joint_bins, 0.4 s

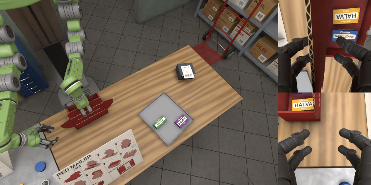R joints 18 32 59 6 87 -135 39, 617 -217 1013, -1 60 -80, 100 3 1, 53, tips 19 -34 147, 18 34 146, -18 35 147, -18 -35 146. L joints -21 24 73 17 54 -142 77, 591 10 1063, 7 0 -100, -100 -2 -7, 40, tips 18 28 146, 18 -28 146, -18 -28 147, -18 28 146. Torso joints 734. Base. Camera 1058 38 2009, -38 28 -88, 53 85 4

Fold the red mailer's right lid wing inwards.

130 175 59 121 152 149 106 108 128 128 128 128 128 128 128 128 128 128 128 128 128 127 130 128 128 127 129 82 128 128 128 128 128 128 128 128 128 128 128 128 128 128 128 128
